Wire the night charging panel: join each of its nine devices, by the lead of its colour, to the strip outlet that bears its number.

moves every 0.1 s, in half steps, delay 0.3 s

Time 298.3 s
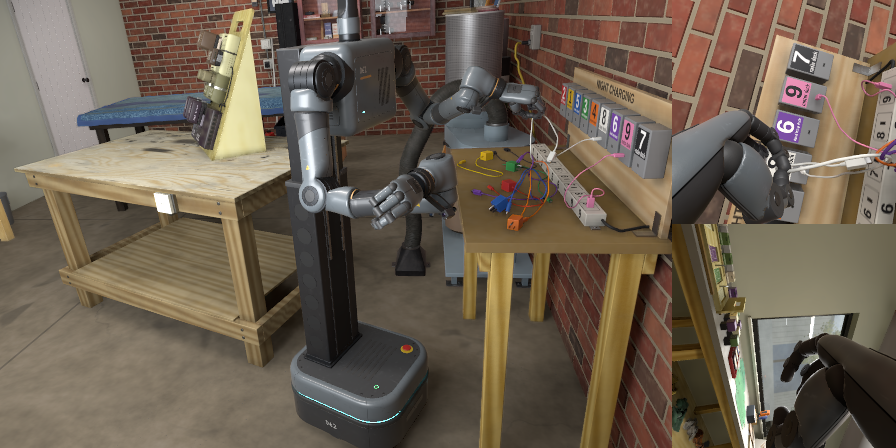C522 R509592469415550482492453412016t517524607i526569609m506544575r487540567e482601549 L648576616561575525432534565000t517461607i524452608m506455564r486457556e579584698

L502532550490474511500
L503536547488476512500
L502538546488476512500
L503538547487476515500
L503538547487476515500
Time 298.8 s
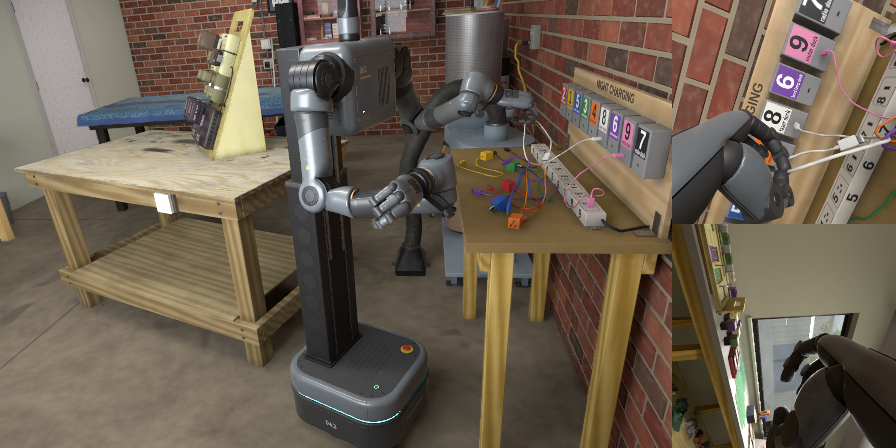C522 R509592469415550482492453412016t517524607i526569609m506544575r487540567e482601549 L648584630547582533415531543000t517461607i524452608m506455564r486457556e569588698

L502536546488478512500
L503534543490480511500
L502528537491482509500
L501524530493484508500
L502518521495488507500
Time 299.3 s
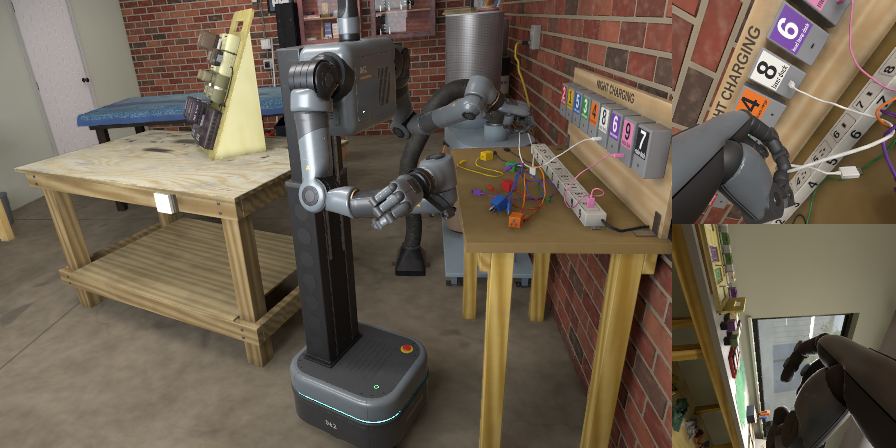C522 R509592469415550482492453412016t517524607i526569609m506544575r487540567e482601549 L648595643529591531405523520000t517461607i524452608m506455564r486457556e560591698

L502510513495492504500
L501506506
L499502503
hold
hold
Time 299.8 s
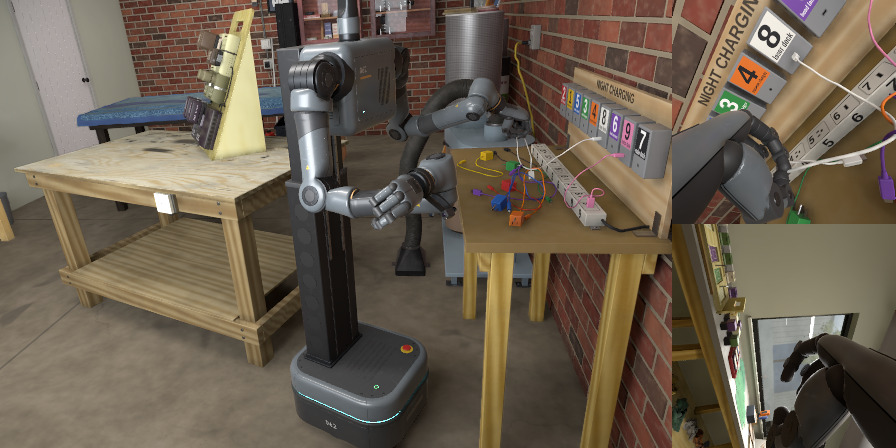C522 R509592469415550482492453412016t517524607i526569609m506544575r487540567e482601549 L648600649520594528402518508000t517461607i524452608m506455564r486457556e556593697

hold
hold
hold
hold
hold
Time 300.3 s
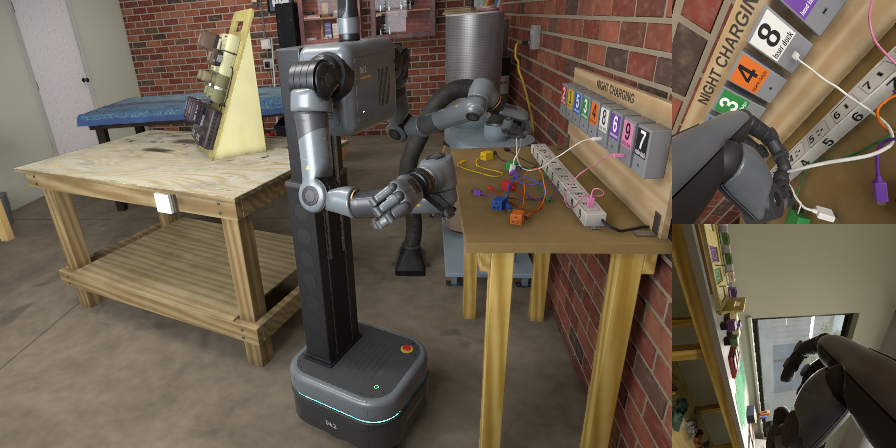C522 R509592469415550482492453412016t517524607i526569609m506544575r487540567e482601549 L648600649520594528402518508000t517461607i524452608m506455564r486457556e556593697

hold
hold
hold
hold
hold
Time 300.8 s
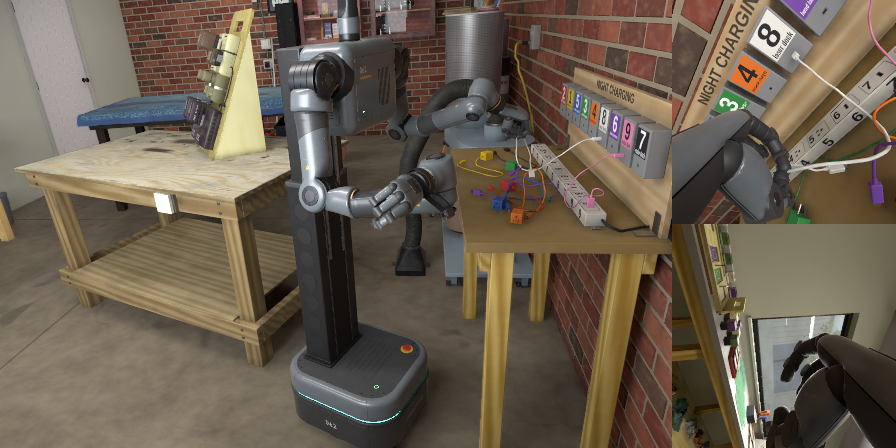C522 R509592469415550482492453412016t517524607i526569609m506544575r487540567e482601549 L648600649520594528402518508000t517461607i524452608m506455564r486457556e556593697

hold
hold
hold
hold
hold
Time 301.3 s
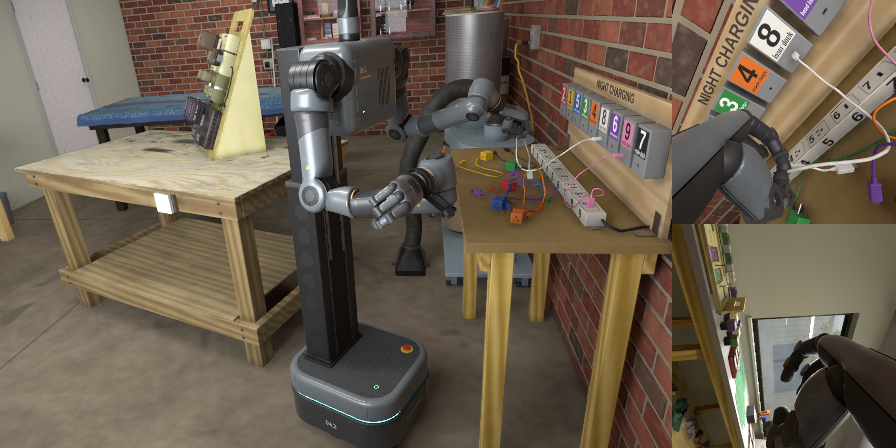C522 R509592469415550482492453412016t517524607i526569609m506544575r487540567e482601549 L648600649520594528402518508000t517461607i524452608m506455564r486457556e556593697

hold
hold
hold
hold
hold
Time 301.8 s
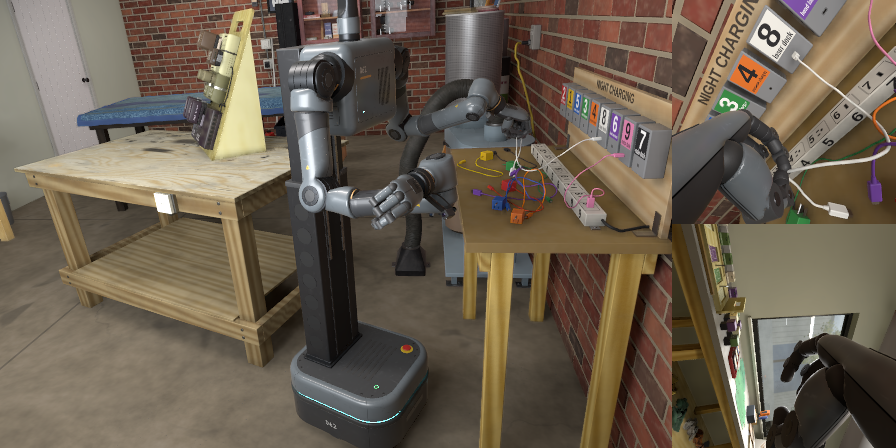C522 R509592469415550482492453412016t517524607i526569609m506544575r487540567e482601549 L648600649520594528402518508000t517461607i524452608m506455564r486457556e556593697

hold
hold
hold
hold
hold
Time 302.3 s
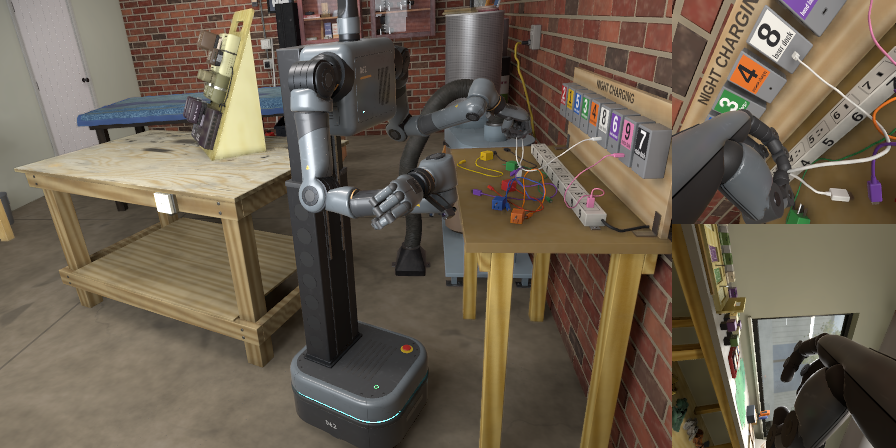C522 R509592469415550482492453412016t517524607i526569609m506544575r487540567e482601549 L648600649520594528402518508000t517461607i524452608m506455564r486457556e556593697

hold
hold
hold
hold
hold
